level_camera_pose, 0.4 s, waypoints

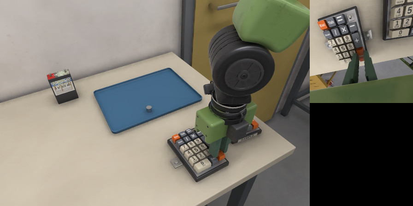R 122 421 311, 0 100 0, 89 0 46, 15. Base. Camera 452, -3 65 76, 100 5 0
R530605328500600500589500546015 B500500500

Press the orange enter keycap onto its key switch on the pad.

R531606328500600500589500546000
